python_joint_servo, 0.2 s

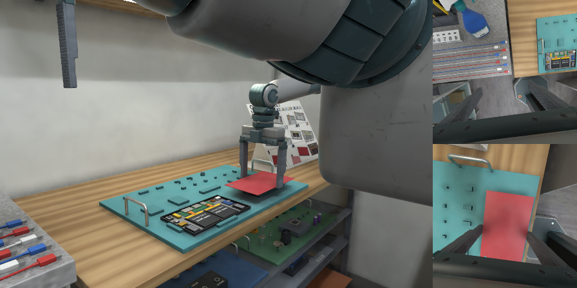R joints 85 56 -102 130 77 -80 -13, 451 -269 54, 1 0 -100, -100 3 -1, 123. L joints 123 67 -95 122 -66 104 -122, 438 365 350, 0 0 -100, 0 -100 0, 128. Torso joints 696. Base. Camera -35 497 345, 65 -74 -20, -75 -66 0
right.servo_j([1.489, 0.985, -1.785, 2.274, 1.343, -1.388, -0.221])
right.gripper.move(0.123)
left.servo_j([2.144, 1.173, -1.662, 2.133, -1.145, 1.817, -2.138])
left.gripper.move(0.128)
torso.move(0.696)
base.move(0.000, 0.000, 0.000)

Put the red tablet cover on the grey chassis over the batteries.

right.servo_j([1.506, 0.802, -1.776, 2.268, 1.365, -1.411, -0.048])
right.gripper.move(0.121)
left.servo_j([2.145, 1.172, -1.662, 2.130, -1.143, 1.819, -2.139])
torso.move(0.694)
